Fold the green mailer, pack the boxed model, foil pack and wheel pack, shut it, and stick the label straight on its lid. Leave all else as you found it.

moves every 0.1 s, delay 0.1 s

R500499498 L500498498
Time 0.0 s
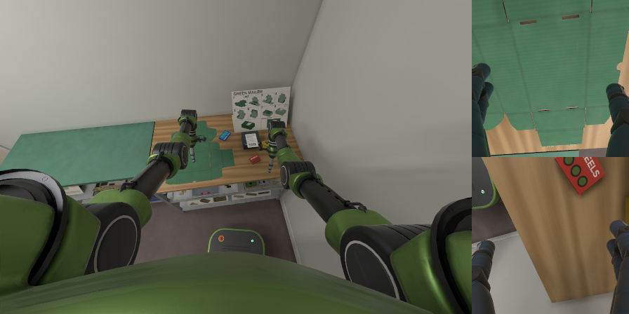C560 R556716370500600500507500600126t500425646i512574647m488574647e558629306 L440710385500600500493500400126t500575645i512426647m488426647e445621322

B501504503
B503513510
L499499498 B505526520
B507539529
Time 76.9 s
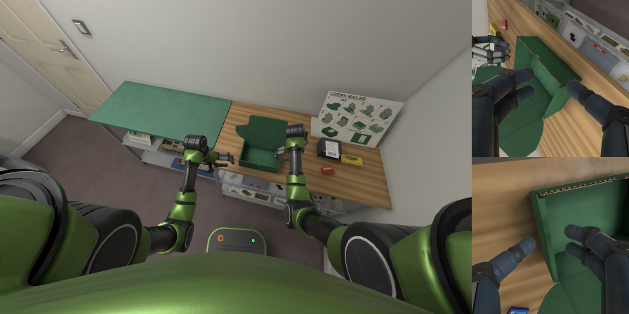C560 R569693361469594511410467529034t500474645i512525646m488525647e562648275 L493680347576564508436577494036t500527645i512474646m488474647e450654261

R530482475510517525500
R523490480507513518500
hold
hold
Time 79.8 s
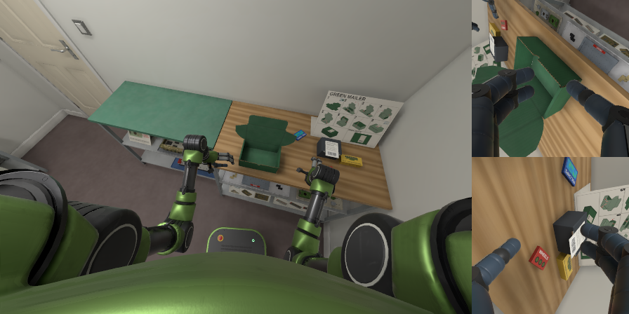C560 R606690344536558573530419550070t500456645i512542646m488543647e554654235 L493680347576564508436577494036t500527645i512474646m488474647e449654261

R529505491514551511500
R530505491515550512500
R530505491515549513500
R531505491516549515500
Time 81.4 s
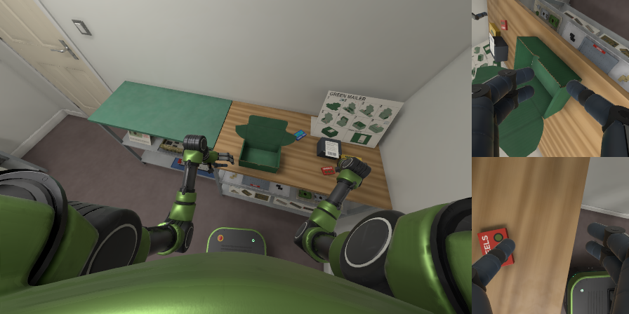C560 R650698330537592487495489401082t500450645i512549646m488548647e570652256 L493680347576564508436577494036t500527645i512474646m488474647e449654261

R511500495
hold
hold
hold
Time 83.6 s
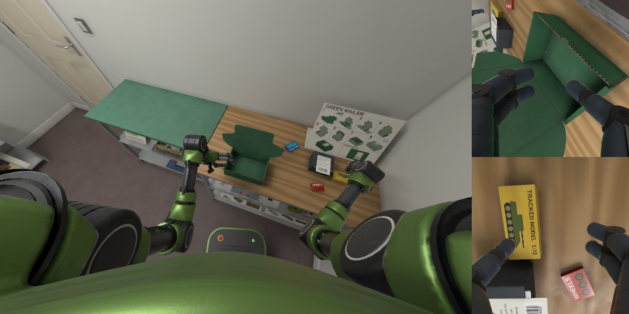C560 R654699329523597493470500404082t500450645i512549646m488548647e572652257 L492680346576564508436576494036t500527645i512474646m488474647e448654260

B515474511
B508486506
hold
hold
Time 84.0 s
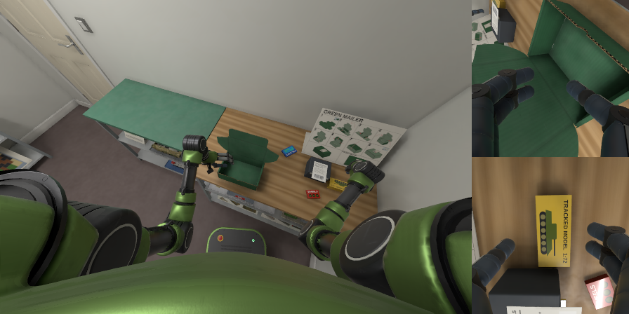C560 R654699328523597493470500404082t500450645i512549646m488548647e571652256 L492680346576564508436577494036t500527645i512474646m488474647e447654259

hold
hold
hold
hold
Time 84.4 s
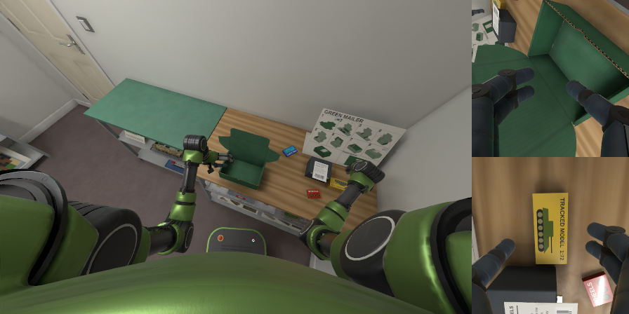C560 R656698329523597493470500405082t500450645i512549646m488548647e574652258 L493680347576564508436577494036t500527645i512474646m488474647e450654261

hold
hold
R498498498
hold
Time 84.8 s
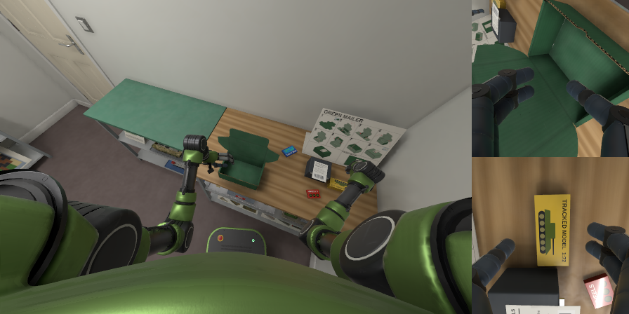C560 R655699329523597493470500404082t500450645i512549646m488548647e574652258 L493680347576564508436577494036t500527645i512474646m488474647e449654261

hold
hold
R500516498500503500500t500501500i500499500m500499500
R500532497500506500500m500499500
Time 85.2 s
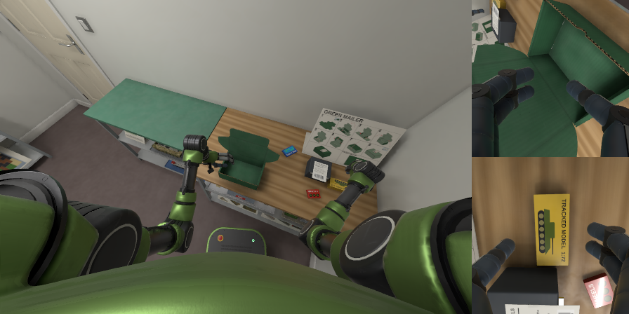C560 R655699329523597493470500405082t500450645i512549646m488548647e574652257 L493680347576564508436577494036t500527645i512474646m488474647e449654261

R499541497500507500500t500505500i500496500m500497500
R499538498500506500500t500503500m500497500
R499532498t500504500
R499525499t500501500i500499500m500499500
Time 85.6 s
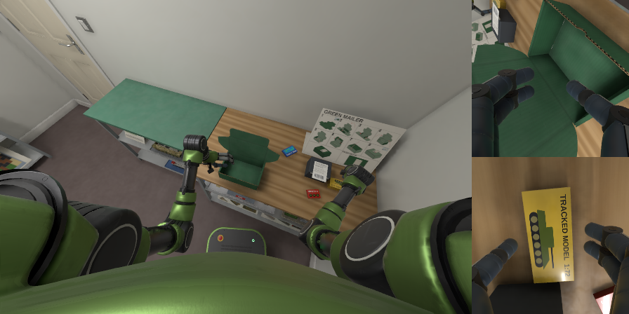C560 R655713328522597491463499407075t500454645i512546646m488546647e574652258 L493680347576564508436577494036t500527645i512474646m488474647e449654261

R499516499m500499500
hold
hold
Rt500505500i500495500m500496500
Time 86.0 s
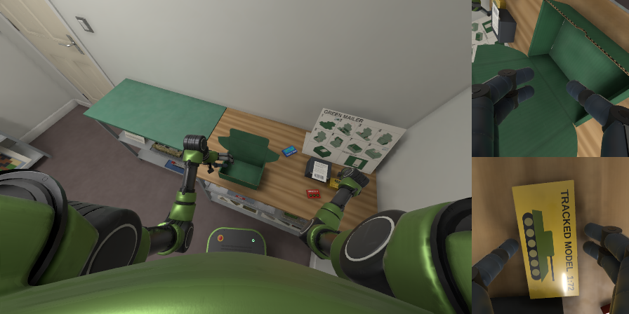C560 R655718328522597491463500407074t500454645i512546646m488545647e574652258 L493680347576564508436577494036t500527645i512474646m488474647e449654261

Rm500495500
R500499499t500505500i500495500m500495500
Rt500505500i500495500m500495500
Rt500505500i500495500m500495500
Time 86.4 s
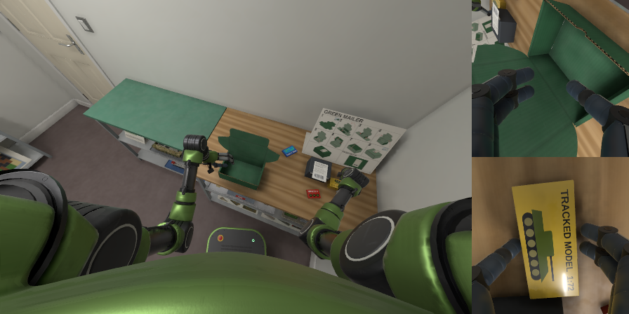C560 R655718328522597491463500407064t500460645i512540646m488540647e574652258 L493680347576564508436577494036t500527645i512474646m488474647e449654261

Rt500505500i500495500m500495500
Rt500505500i500495500m500495500
Rt500505500i500495500m500495500
Rt500501500i500499500m500499500
Rt500505500i500497500m500497500
Rt500509498i500494499m500493499
Rt500512498i500492499m500491499
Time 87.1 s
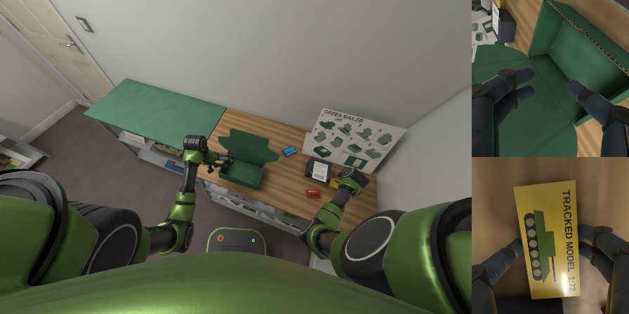C560 R655718328522597491463500407054t500465646i512536646m488536647e574652258 L493680347576564508436577494036t500527645i512474646m488474647e449654261

R499498499i500491499
R499490499t500511498i500490499m500490498
R499482499
R499476499
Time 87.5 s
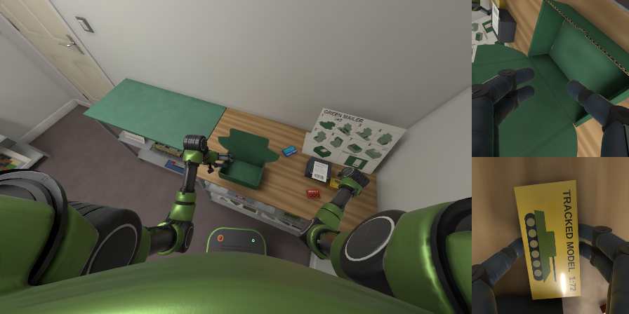C560 R655715328522597491463500407053t500466645i512535647m488535647e573652258 L493680347576564508436577494036t500527645i512474646m488474647e449654261

R499475499
R499482499
hold
hold
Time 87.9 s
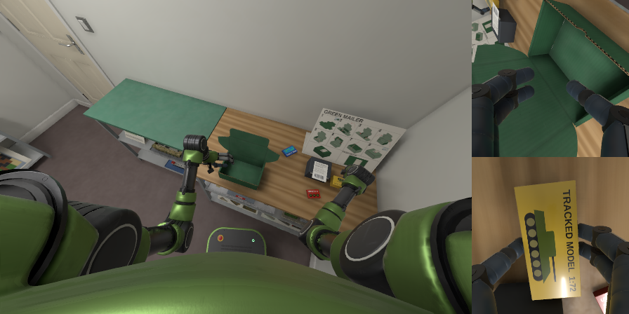C560 R655709328522597491463500407053t500466645i512535647m488535647e573652257 L493680347576564508436577494036t500527645i512474646m488474647e449654261

hold
R495466485499499496500 L483509503499493500500
R489434471499498493500 L466519507497485500500
R483412461499498490500 L452527509496479500500
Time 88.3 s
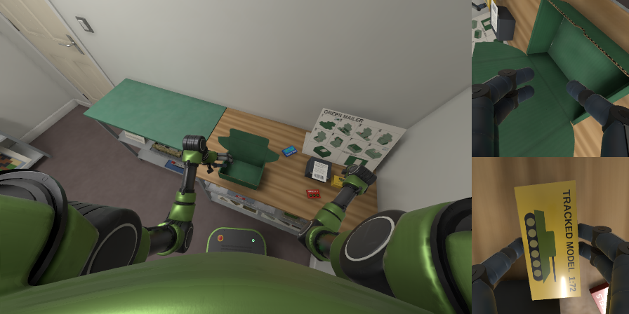C560 R654704326524597490463500407053t500466645i512535647m488535647e572652256 L490681347576564510436577491036t500527645i512474646m488474647e448654260

R479412457498499490500 L448528509496478500500
R477422458497499490500 L448529510496478500500
R476436460496499492500 L452528510496479500500
R474457461494499494500 L467520508498485500500
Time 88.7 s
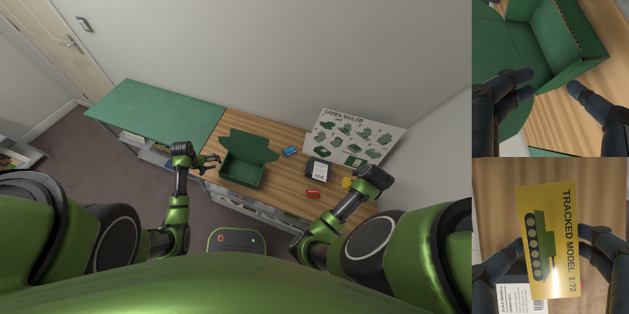C560 R649675313536593490465503406053t500466645i512535647m488535647e564654248 L474691352572565526442576471036t500527645i512474646m488474647e448654257

R471475462492498498500 L483509504
R462489464490496501500 L494502501500497501500
R451498466489493505500
R436503470488489508500
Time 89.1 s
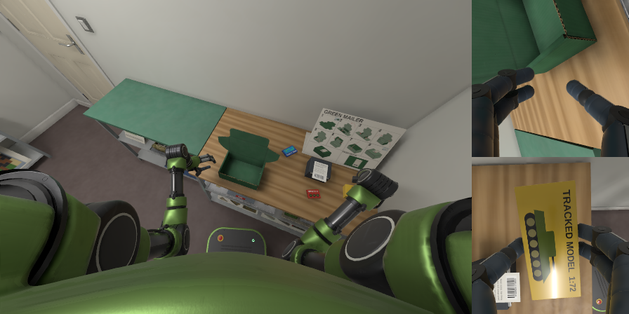C560 R635667299538591482470494405053t500466645i512535647m488535647e553654238 L467695354569565532445575464036t500527645i512474646m488474647e447654256

R424507475487485512500 L500499499
R414509482484481518500
R407510487481478524500
R403512493479474527500
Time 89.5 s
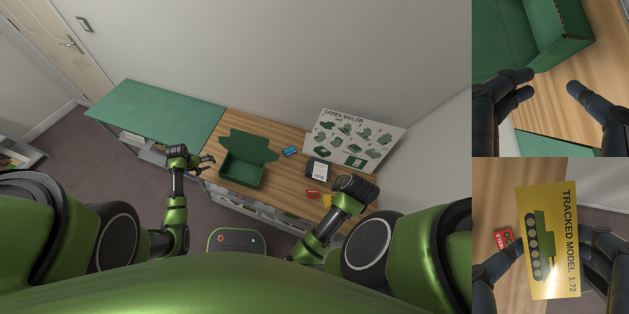C560 R608670292527592473493474404053t500466645i512535647m488535647e547652228 L467695354568566532445575464036t500527645i512474646m488474647e448654257

R401512499480471527500
R403513505485470524500
R406513511491469522500
R413513517499463518500
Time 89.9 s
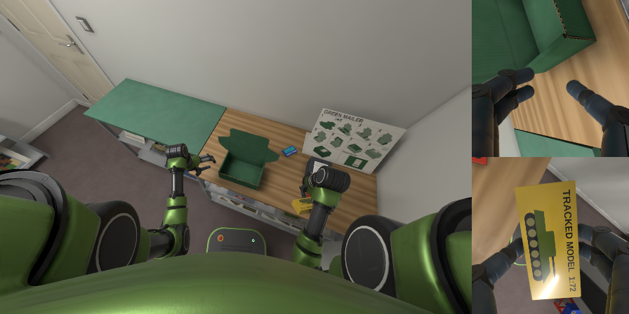C560 R574674293513591462534460415053t500466645i512535647m488535646e553652224 L467695354568566532445575464036t500527645i512474646m488474647e447654257

R420513524507456515500
R427512536517459512500
R432511548524467511500
R434510562527475511500
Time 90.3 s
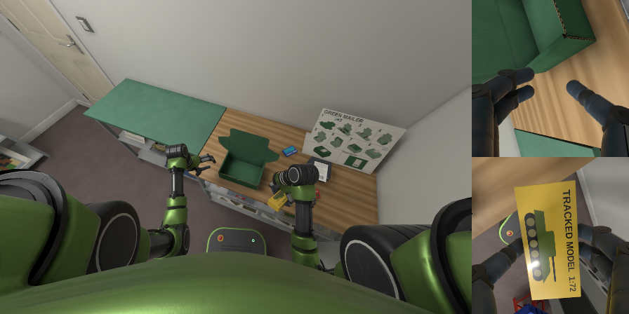C560 R549678305514597482574477436053t500466645i512535647m488535646e559652225 L467695354568566532445575464036t500527645i512474646m488474647e448654257

R435510572525479510500
R436511580522482507500
R440512582518484505500
R446515577515487502500
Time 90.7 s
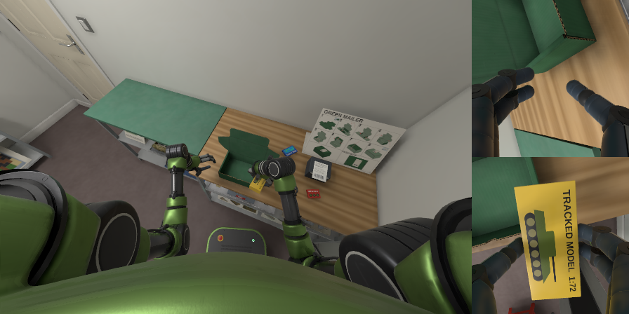C560 R530682328508599507587496450053t500466645i512535647m488535646e560654234 L467695354568566532445575464036t500527645i512474646m488474647e447654257

R454517568513489501500
R465523551509491498500
R476531535506492497500
R487546519503495497500
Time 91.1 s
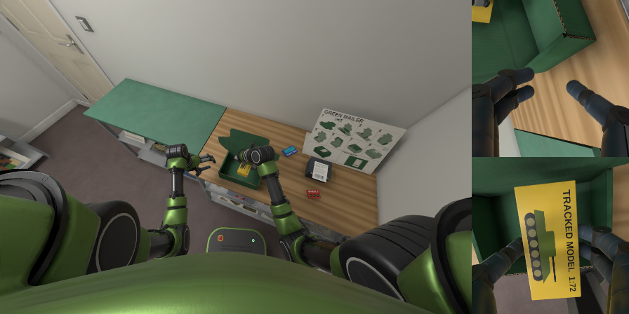C560 R515690351508597521593500463053t500466645i512535647m488535646e555654253 L467695353568566532445575464036t500527645i512474646m488474647e448654256

R494559508
R499560502
R500553499
R501539499
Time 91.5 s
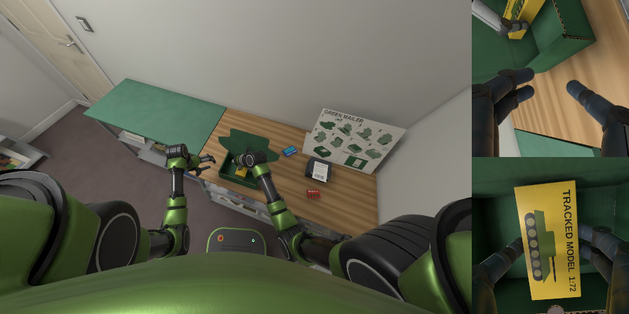C560 R514707354509597522594499465053t500466645i512535647m488535646e554653254 L467695353568566532445575464036t500527645i512474646m488474647e448654256

R501527499
R500514499
R500506499t500508499i500493499m500493499
Rt500503500i500498500m500498500
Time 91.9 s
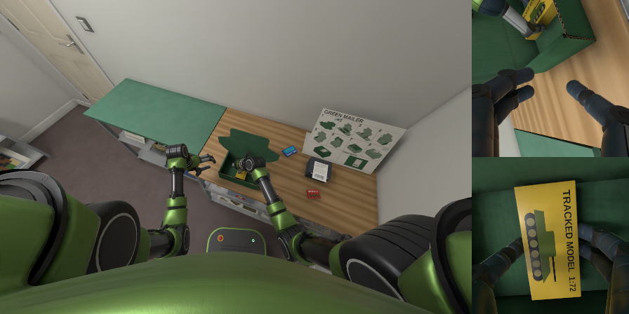C560 R514716354509597522593500464053t500465645i512535647m488535647e554653254 L467695353568566532445575464036t500527645i512474646m488474647e448654256

Rt500499500i500501500m500501500
Rt500498500i500502500m500502500
Rt500497500i500503500m500503500
Rt500496500i500504500m500504500
Rt500492500i500507500m500507500
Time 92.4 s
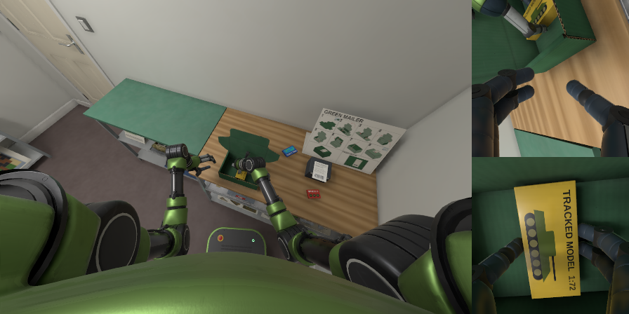C560 R514717354509597522594500465058t500463645i512537647m488538647e554653254 L467695353568566532445575464036t500527645i512474646m488474647e448654256

Ri500505500m500505500
hold
hold
hold
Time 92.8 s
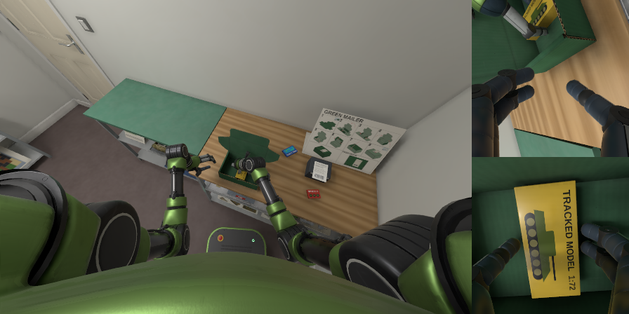C560 R514717354509597522594500465071t500455645i512543647m488543647e554653254 L467695353568566532445575464036t500527645i512474646m488474647e448654256

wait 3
R501500499
hold
hold
R501491499t500499500i500502500m500502500
R501481499
R501470500 L501499499
R500462500
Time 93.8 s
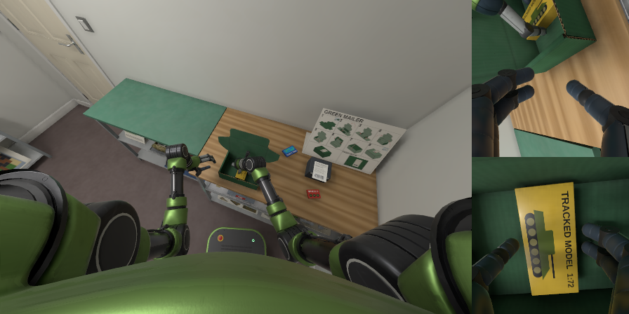C560 R514713354509597522594500465073t500455645i512544647m488544647e555653253 L467695353568566532445575464036t500527645i512474646m488474647e448654256

R500453500
R503448497t500496500i500504500m500503500
R517459488499502498500
R533475478497505497500t500496500i500504500m500504500
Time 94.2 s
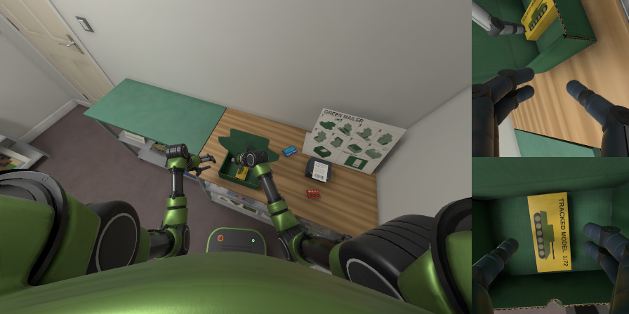C560 R514700354508597523594500465074t500454646i512545647m488545647e555653254 L467695353568566532445575464036t500527645i512474646m488474647e448654256

R545489470495507496500t500496500i500504500m500505500
R549494468495508495500t500496500i500504500
R548495469495508494500t500495500i500506500m500506500
R546496470495509494500t500496500i500504500m500504500
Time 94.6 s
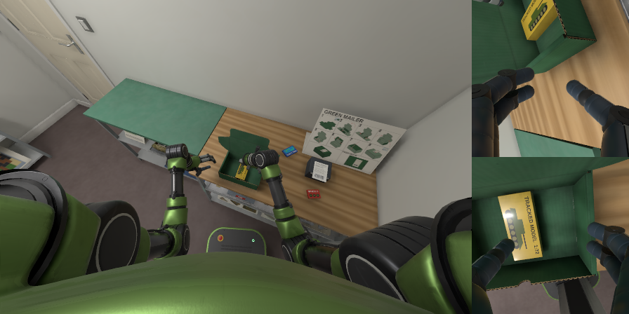C560 R527693345513597518591495459085t500449646i512550647m488550647e557654246 L467695353568566532445575464036t500527645i512474646m488474647e448654256

R543496472495509494500t500494500i500506500m500506500 L500500500
R541497474496509494500
R538497476496508495500t500494500i500506500m500506500
R536497478497507495500
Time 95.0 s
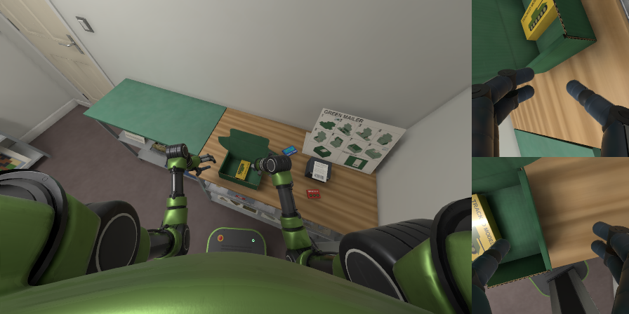C560 R542692336521597511586487450096t500443646i512556647m488556647e559654238 L467695354568566532445575464036t500527645i512474646m488474647e448654256

R531497481498503493500t500494500i500506500m500506500
R527499483499495489500
R522499486502481483500t500495500i500505500m500505500
R517500488503468477500
